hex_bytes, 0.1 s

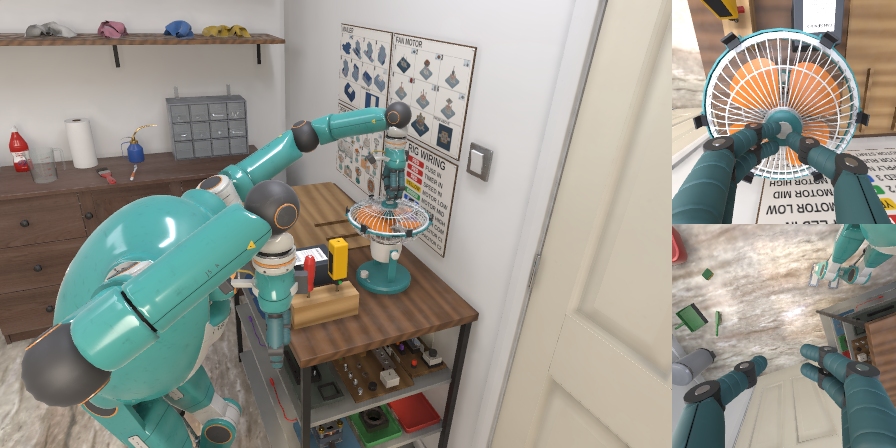R -73 490 559, 1 100 0, -8 1 100, 36, tips 0 -27 145, 12 26 147, -12 26 146. L 177 529 1269, 0 100 1, -29 -1 96, 5, tips 0 11 142, 12 -11 144, -12 -12 145. Base. Camera 821, 1 44 90, 100 -3 0

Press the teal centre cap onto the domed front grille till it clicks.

800800800800800800B78800800800800800800800800800800800819800800800E6B8008478268007CD8188007D981A800800800
